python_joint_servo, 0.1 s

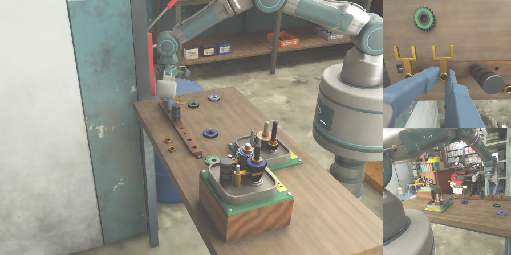R joints 6 64 59 0 57 -1, 752 -78 845, 1 0 -100, 9 100 0, 16. Torso joints 196. Base. Camera 846 1301 1567, -11 -85 -51, -99 13 0
arm.servo_j([0.106, 1.116, 1.022, -0.002, 0.989, -0.018])
arm.gripper.move(0.016)
torso.move(0.196)
base.move(0.000, 0.000, 0.000)

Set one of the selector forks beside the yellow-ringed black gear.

arm.servo_j([0.105, 1.107, 1.021, 0.001, 0.999, -0.018])
arm.gripper.move(0.000)
